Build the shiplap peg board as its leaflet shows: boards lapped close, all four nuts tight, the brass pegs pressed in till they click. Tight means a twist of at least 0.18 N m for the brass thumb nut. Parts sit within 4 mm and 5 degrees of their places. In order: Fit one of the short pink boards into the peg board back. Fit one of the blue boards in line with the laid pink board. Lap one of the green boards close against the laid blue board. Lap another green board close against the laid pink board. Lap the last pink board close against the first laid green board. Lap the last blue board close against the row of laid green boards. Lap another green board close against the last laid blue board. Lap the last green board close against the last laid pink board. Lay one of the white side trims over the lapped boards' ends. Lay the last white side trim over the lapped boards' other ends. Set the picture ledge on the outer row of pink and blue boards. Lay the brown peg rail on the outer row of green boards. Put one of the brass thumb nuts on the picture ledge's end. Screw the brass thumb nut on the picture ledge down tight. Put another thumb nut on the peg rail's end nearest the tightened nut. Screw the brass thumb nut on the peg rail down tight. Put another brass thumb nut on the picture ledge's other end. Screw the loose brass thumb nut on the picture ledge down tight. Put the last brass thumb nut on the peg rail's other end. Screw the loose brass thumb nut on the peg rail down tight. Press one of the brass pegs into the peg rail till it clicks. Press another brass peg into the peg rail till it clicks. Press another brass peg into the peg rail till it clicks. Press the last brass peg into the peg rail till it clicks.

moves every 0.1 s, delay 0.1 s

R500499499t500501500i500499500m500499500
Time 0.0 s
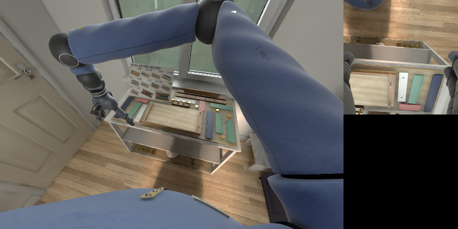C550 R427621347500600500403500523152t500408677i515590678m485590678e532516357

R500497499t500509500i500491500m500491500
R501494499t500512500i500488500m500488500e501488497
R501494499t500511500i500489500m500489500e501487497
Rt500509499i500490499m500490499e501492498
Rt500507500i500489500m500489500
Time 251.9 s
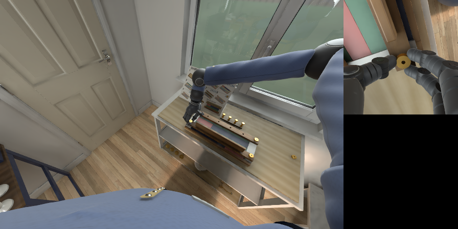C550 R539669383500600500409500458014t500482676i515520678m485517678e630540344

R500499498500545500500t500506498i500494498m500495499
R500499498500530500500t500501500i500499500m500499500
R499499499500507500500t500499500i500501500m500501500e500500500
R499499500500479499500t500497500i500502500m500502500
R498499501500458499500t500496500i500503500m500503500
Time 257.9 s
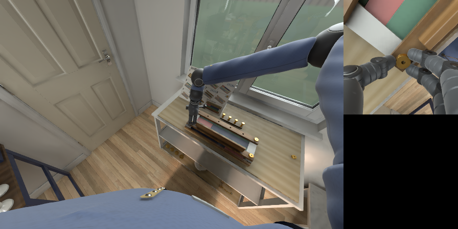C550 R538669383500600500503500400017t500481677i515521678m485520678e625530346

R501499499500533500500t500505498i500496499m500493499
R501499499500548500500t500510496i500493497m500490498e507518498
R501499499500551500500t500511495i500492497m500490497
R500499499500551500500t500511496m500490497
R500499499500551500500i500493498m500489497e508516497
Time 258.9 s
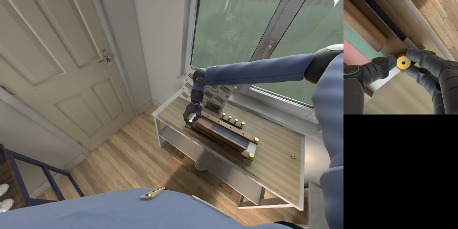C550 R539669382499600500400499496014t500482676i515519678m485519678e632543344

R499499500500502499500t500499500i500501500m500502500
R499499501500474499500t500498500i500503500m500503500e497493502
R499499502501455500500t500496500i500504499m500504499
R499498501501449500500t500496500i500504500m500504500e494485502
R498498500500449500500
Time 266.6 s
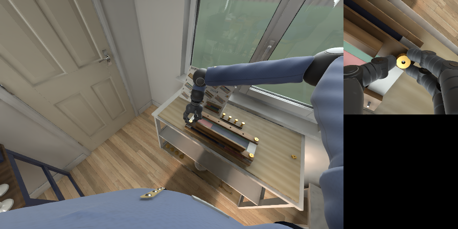C550 R539669382500600500400500510016t500481676i515520678m485520678e632545344

R498499501500450500500t500496500i500503500m500504500
R498498500500449500500i500502499
R498498501501449500500i500502499e495485502
R498499500501449500500t500498500i500501500
R497498500501449500500t500504501i500496501m500495500
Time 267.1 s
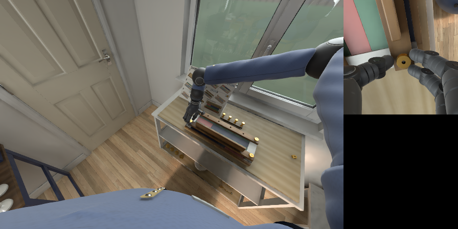C550 R539669383500600500426499433025t500477676i515524678m485524678e629538345

R497498499500450500500i500496501e491485503
R498499499500452499500t500505500i500495500m500495500
R498498500501464500500t500506500i500494500m500494500
R498499499500479500500t500501500i500494500m500499500
R499499499500491500500t500503499i500498499m500498499
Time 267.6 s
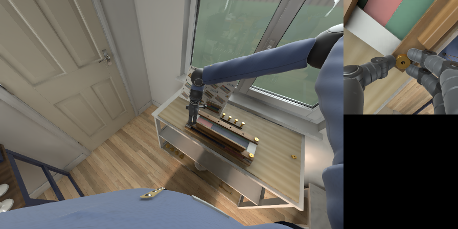C550 R538669383500600500501500400017t500481677i515520678m485519679e625530346

Rt500507497i500495498m500495498
Rt500510496i500494497m500493497
hold
R499498499500503500500i500493498m500493498
R500498499500519500500
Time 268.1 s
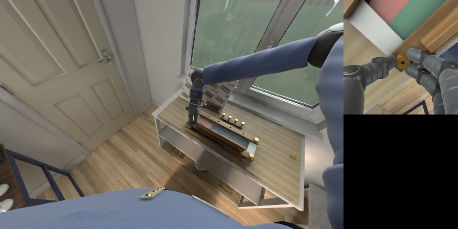C550 R538669383500600500509500400015t500482677i515519678m485518678e625530346

R501498499500538500500t500510497e506511498
R501499499500548500500t500510496m500492497
R501499499500550500500t500511496i500493497m500491497
R501498499500551500500t500513495i500491497m500490497e508517497
R500499498500551500500
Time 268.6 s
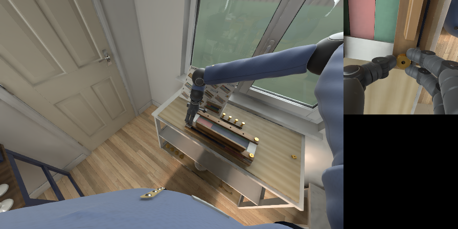C550 R539669383499600500440500420014t500482677i515519678m485519678e628535345

R500498498500551500500t500512495m500489496
R500498498499550500500m500490496e505514498
R500499498499550500500
R499499499500541500500t500505498i500496498m500495498
R499499499500525500500t500499500i500500499m500500501
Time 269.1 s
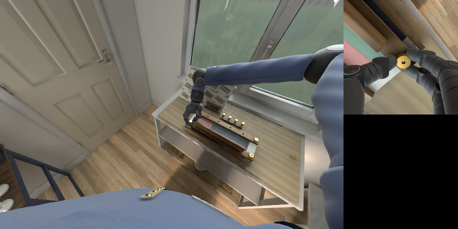C550 R539669382499600500400499498014t500483677i515519679m485518678e632543344

R499498500500499499500t500498500i500502500m500502500
R499499501500471499500t500497500i500503500m500503500e497492502
R498499501500454500500t500496500i500503500m500504499
R498498500500449500500t500494500i500504500m500506500e496485502
R498498500501449500500m500503500
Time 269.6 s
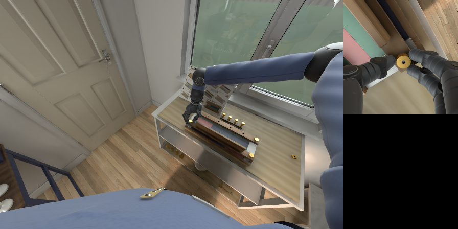C550 R539669383500600499406499466022t500479677i515523678m485522678e631542344

R498498501501449500500i500501500
R498500500500450500500t500502500i500497500m500497500e492488503
R498499500500450500500t500506500i500494500m500494500
R497498500501450500500i500494500e490484503
R497498499501456500500t500506500i500494500m500494500
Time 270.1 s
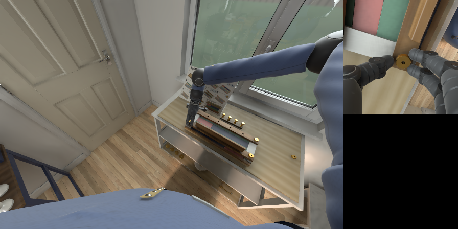C550 R539669383500600499471499404021t500478677i515522679m485521678e627535346

R498498499501470500500t500506500i500494500m500498500
R499499499500492500500t500502499i500497499m500498499
R500499500500521500500t500506497i500495497m500495498
R501499499500542500500t500509496i500492496m500493497e507516498
R501499499500550500500m500492497
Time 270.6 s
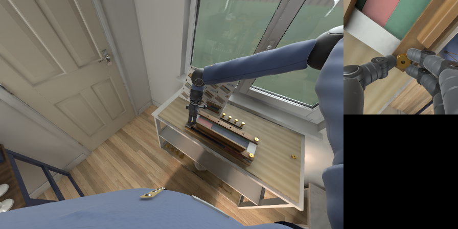C550 R539669383500600500484500401016t500481677i515519678m485519678e626532346

R501498499500551500500t500510496i500491497m500491497e508515497
R501498499499551500500t500511496
R500498498499551500500i500490497m500490497
R500498498500550500500e507517497
R500499498500550500500
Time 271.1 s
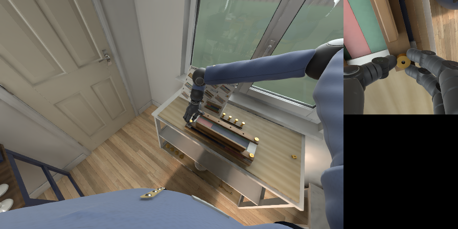C550 R539669383499600500411499454014t500482676i515519678m485518678e630540344

R500499498500548500500t500508497i500493498m500493498e506513497
R499499499500535500500t500502499i500497499m500498499
Rt500499500i500501500m500501500
R499499500500487499500t500498500i500502500m500502500
R499499501500463499500t500497500i500503500m500503500
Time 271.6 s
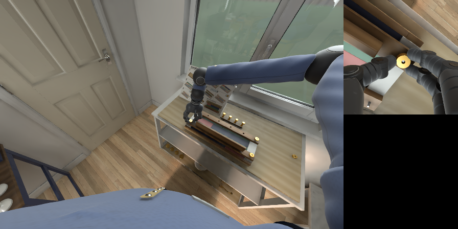C550 R539668382499600500400499508017t500481677i515520679m485520678e632544343

R498498501500451500500t500495500i500503500m500504500e493487503
R498498500500449500500t500495500i500503499m500505500
R498498501501449500500t500496500m500503500
R498500500500449500500i500501500m500501500e493486503
R498498500500449500500t500505500i500495500m500494500
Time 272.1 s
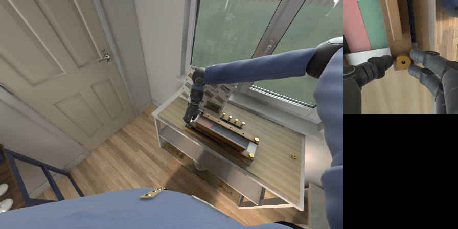C550 R539669383500600500430500429027t500475677i515525678m485525678e630538345

R497498500501450500500t500505500i500495500
R497499499501451500500t500505500i500494500m500494500e493487502
R498498499501461500500t500505500i500495500m500499500
R499498499500477499500t500501500i500499500m500498500
R500499499500504500500t500504498i500496498m500495498
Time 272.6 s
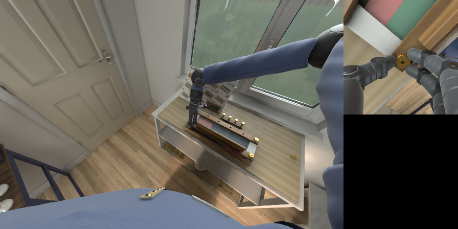C550 R538669383500600500503500400017t500480677i515520679m485520679e626530346

R500499500500531500500t500508496i500494497m500491497
R501499499500547500500e510516497
R501499499500551500500t500509497i500494498m500491497
R501498499500551500500t500510497i500493498m500491497e508515497
R501499499499551500500t500510496m500490496
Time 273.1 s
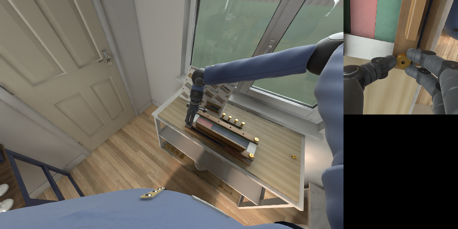C550 R539669383500600500443500418015t500482676i515519678m485519678e628536345

R500499499500551500500
R500499498500551500500i500492497e507515497
R500499498500550500500
R499498498499543500500t500505498i500495498m500495498
R499499499500528500500t500501500i500499500m500499500
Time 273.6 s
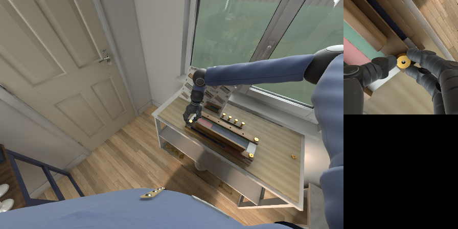C550 R539670382499600500400499495014t500482676i515519678m485518678e632544344

R499498500500504499500t500499500i500502500m500501500
R499498501500476499500t500497500i500503500m500502500e497493502
R498499501500457500500t500496500i500504500m500503500
R498499501500450500500t500496500m500504500e496485502
R499499500501449500500i500502500
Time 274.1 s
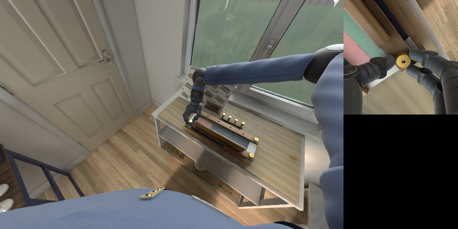C550 R539669383500600500405499470021t500479676i515523678m485521678e631543344

R498498500501449500500t500498500i500501500
R497498500500449500500t500498500e493486503
R497498500500450499500t500504501i500495500m500494500
R497498500501450500500t500504501e491485503
R498500499500453500500i500495500
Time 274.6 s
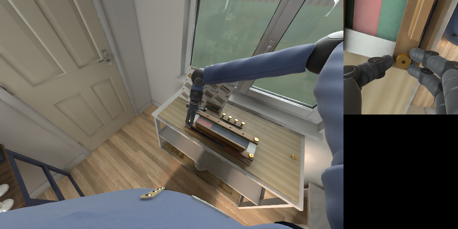C550 R538669383500600500467500406022t500478677i515523678m485521678e627535346

R499498500500467500500t500506500i500494500
R499499499500482500500t500506500i500499500m500500499
Rt500502499i500498499m500497499
Rt500505497i500495498m500494498
R499499499500500500500t500509496i500491497m500490497
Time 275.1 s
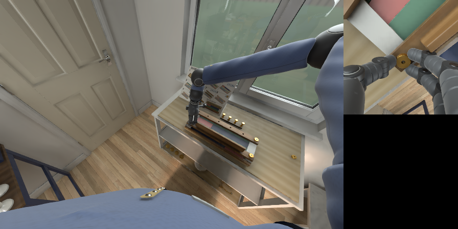C550 R538669383500600499509499400016t500481677i515520679m485519678e625531346

Rt500512495i500490496m500489496
hold
R500498499500505500500i500491497
R500498499500520500500e503506499
R501498499500535500500
R501498499500542500500
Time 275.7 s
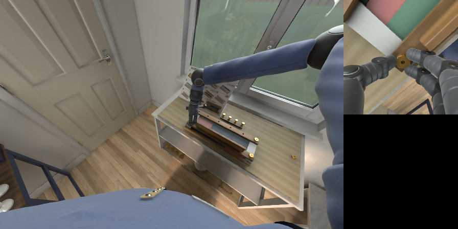C550 R538669383500600499497499400014t500482677i515519678m485518678e626531346

R501498499500543499500e507514498
R501498499500544499500
R501498499500544500500e507513497
R501498498500546500500
R501498498500548500500t500510496i500492497m500491497
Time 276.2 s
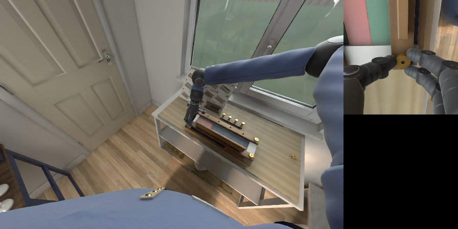C550 R539669383500600500428500431014t500482676i515519678m485518678e630538345

R500498499500539500500t500505499i500496499m500496499e504513498
R500498499500523500500t500499500i500501500m500501500
R499498499500498499500t500498500i500501500m500501500
R498498500500474499500t500497500i500502500m500502500
R498498501500460500500t500496500i500503500m500503500e493488503
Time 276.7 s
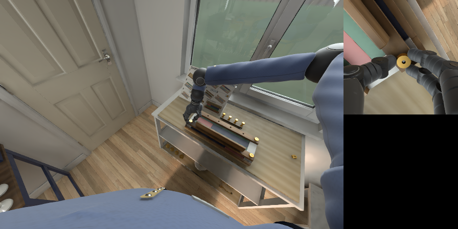C550 R539668383500600500403500474017t500481677i515521679m485520679e631542344

R498498500500456500500t500494500i500504499m500505499
R498499500500456500500
R498500499500457500500t500502500i500497500m500497500
R498498500501455500500t500505500i500495500e493486502
R497498500501452500500
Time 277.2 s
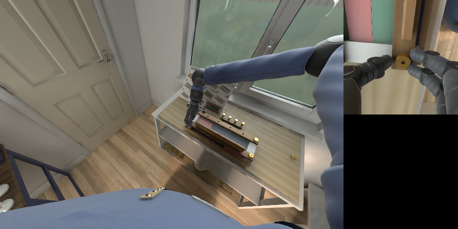C550 R539669383500600499448499415026t500475677i515525678m485524678e628537345

R497498499500457500500t500505500i500495500m500494500
R498498499500471500500t500505500i500495500m500500499
R500499499500491500500t500502499i500498499m500498499
R500499500500517500500t500505497i500496498m500495498e503504499
R500499500500535500500t500510496i500493497m500491497
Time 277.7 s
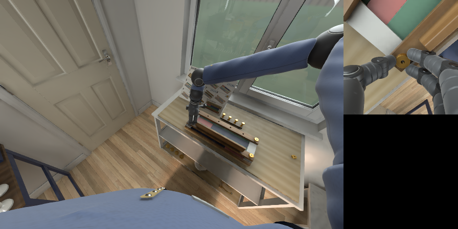C550 R538669383500600500504500400017t500481677i515520679m485520678e626531346

R500499499500543500500t500512495i500492497m500489496
R501499499500544500500t500511496
R500498499500543500500i500492497m500490497e506514498
R500499499500544499500
R500499499500547500500
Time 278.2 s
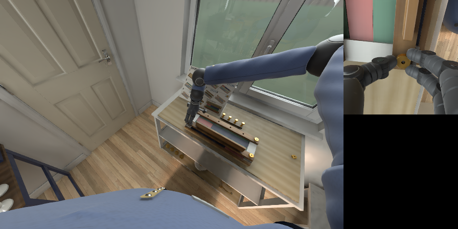C550 R539669383499600500437500422014t500482676i515519678m485519678e629537345

R500499498500547500500t500508497i500493498m500492498e507513497
R500499499500536500500t500503499i500497499m500497499
R499498499500519500500t500499500i500501500m500501500
R499499500500493500500t500498500i500502500m500502500
R499499501500470500500t500497500i500503500m500503500
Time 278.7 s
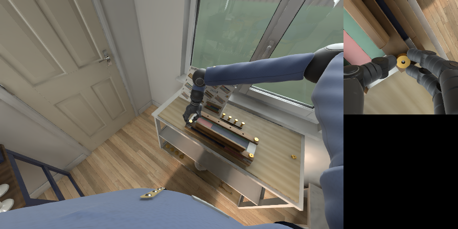C550 R539669383500600500402500478016t500482676i515520678m485520678e631543344

R498498501500459499500t500496500i500504500m500504500
R498498500500457499500e493487503
R498499500500457500500t500497500i500501500m500501500
R497499500500456500500t500503500i500496500m500495500
R498498500501454500500t500504500i500495500m500494500e494486502
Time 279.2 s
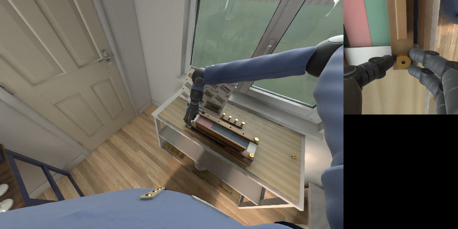C550 R539669383500600500437500422025t500477676i515524678m485524678e629537345

R497498499501452500500i500495500m500494500
R498499499500459500500t500504501i500495500m500499500
R498499499500474500500t500501500i500499499m500498499
R499499499500497500500t500505498i500496498m500496498
R500499499500521500500t500509496i500493497m500492497e503506499
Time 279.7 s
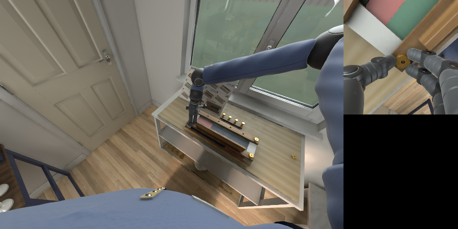C550 R538669383500600500505500400017t500480677i515520679m485520679e626531346

R501499499500537500500t500511495i500492497m500491497
R501498499500543500500
R501498499500544500500m500491497e506515498
R500498499500544500500t500510496i500493498
R500498499500545500500
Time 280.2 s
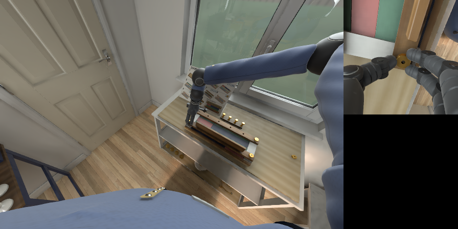C550 R539669383500600500448500415014t500482676i515519677m485519678e629536345

R500499498499547500500e505514498
R500499498499545500500t500507497i500495498m500493498
R500498499500533500500t500502499i500498499m500498499
Rt500499500i500501500m500501500
R499499500500488499500t500497500i500502500m500502500
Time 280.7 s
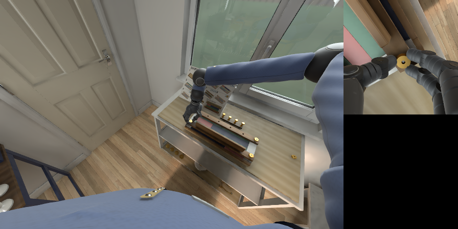C550 R539669382499600500403499475015t500482676i515519678m485519678e632543344

R498499501500467499500t500496500i500503500m500502500
R497498501500457500500t500496500i500503500m500503500e493488503
R498498500500456500500
R498498500501457500500
R498499499501456500500t500499500e494488502
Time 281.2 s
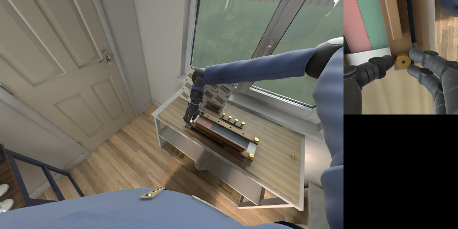C550 R539669383500600499428500430024t500477676i515523678m485523679e629538345

R498499500500454500500t500498501
R497498500500452500500t500500501i500498500m500497500
R497499499500462500500t500504500i500495500m500494499
R498499499501477500500t500505500e496493501
R499500499500490500500t500505500i500495500m500494500
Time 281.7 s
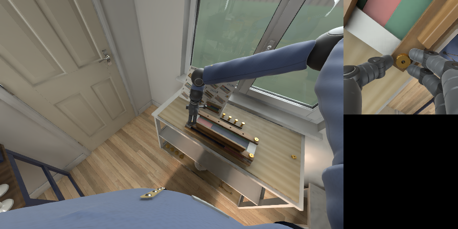C550 R538669383500600499499499400023t500477677i515522678m485522678e626532346

R499499500500497500500t500505500i500495500m500499500
Rt500502499i500498499m500498499
Rt500506497i500495497m500495497
Rt500509496i500492497m500491497
R499500499500510500500t500513495i500489496m500488496
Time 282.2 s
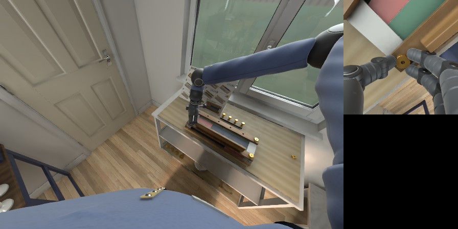C550 R538669383500600499508499400016t500481676i515519678m485519678e625530346

R500500499500524500500t500513494i500488496m500488496
R500500500500537500500t500514494m500488496
R500500500500545500500t500516493i500488495m500487495e507516498
R499500500500548500500t500517493i500486495m500485495
R499500501500549499500t500519492i500484494m500484494
